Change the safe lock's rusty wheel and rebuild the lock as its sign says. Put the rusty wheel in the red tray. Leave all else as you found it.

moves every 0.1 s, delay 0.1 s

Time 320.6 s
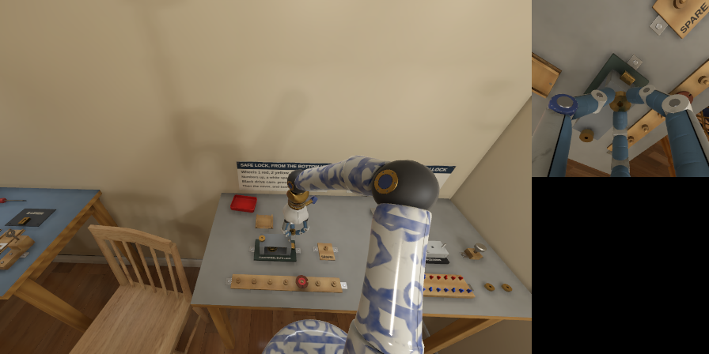C540 R526673375502600500509500400018t500484646i514508645m482510646e557562317

hold
hold
Rt499513494
hold
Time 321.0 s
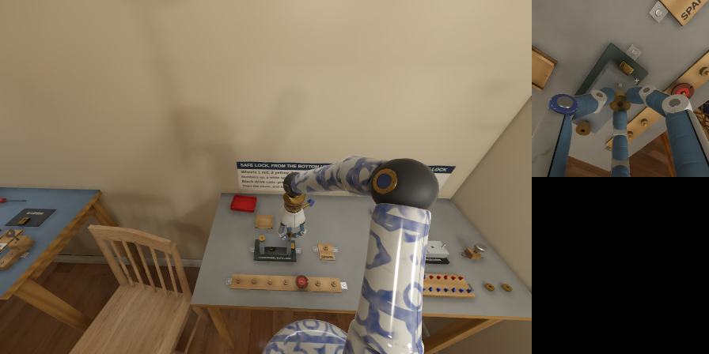C540 R524673372502600500509500400018t500484646i514508645m482510646e556561316

R501502500
R501508501
R501512501
R501513501501500501500
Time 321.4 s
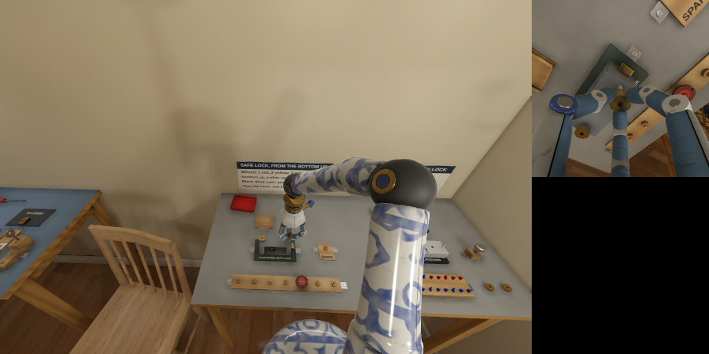C540 R524674372502600500509500400018t500484646i514508645m482510646e556562317

R500509500
hold
hold
hold
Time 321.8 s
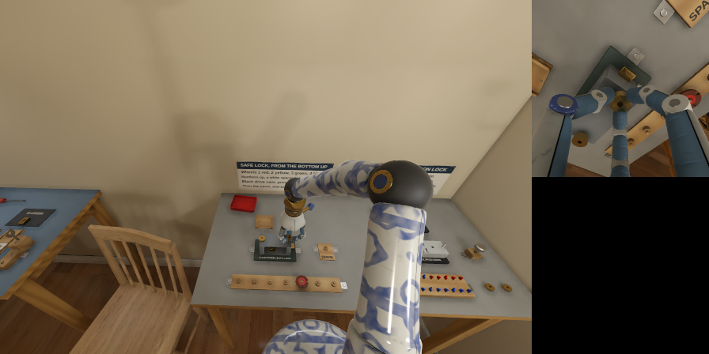C540 R524678373501600501509501400018t500484646i514508645m482510646e556564318

hold
R500501500
R500502500
R500502500
R500502500
hold
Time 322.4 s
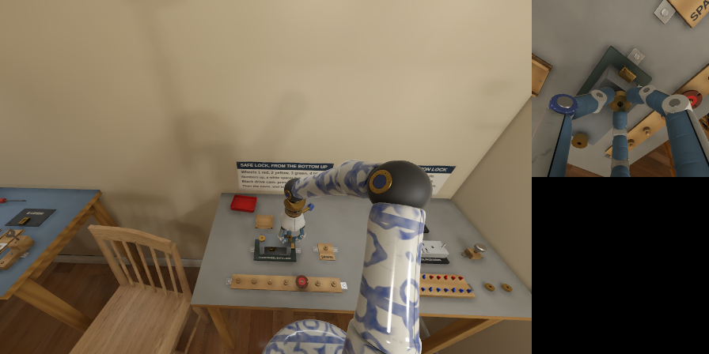C540 R524679373501600501509501400018t500484646i514508645m482510646e556564319

R501502500
R501502500t499513493m519489489
R501502500t499513494
R501501500t499514493i486493492m520489488
